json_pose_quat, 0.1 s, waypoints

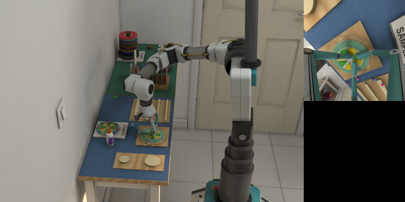R 445 22 757, -9 -1 -100, 57 -82 -5, 16, tips 0 -14 167, 12 7 167, -13 7 168. Base. Camera 109 1666 2099, 16 -81 -56, -98 -20 0
{"arm": {"position": [0.445, 0.022, 0.757], "rotation": [0.010, -0.952, -0.302, 0.045], "gripper": 0.016, "thumb": [0.000, -0.014, 0.167], "index": [0.012, 0.007, 0.167], "middle": [-0.013, 0.007, 0.168]}, "base": [0.000, 0.000, 0.000]}

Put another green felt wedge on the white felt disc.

{"arm": {"position": [0.445, 0.022, 0.764], "rotation": [0.010, -0.952, -0.302, 0.044], "thumb": [0.000, -0.015, 0.168], "index": [0.013, 0.008, 0.167], "middle": [-0.012, 0.007, 0.168]}, "base": [0.000, -0.001, 0.000]}
